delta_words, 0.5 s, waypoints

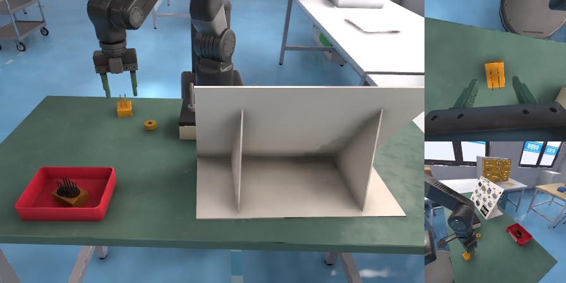R -257 420 825, 1 100 0, 97 -1 23, 64. Base. Camera 485, 1 58 81, 100 -1 0

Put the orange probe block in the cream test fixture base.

R down 38 ccw 1
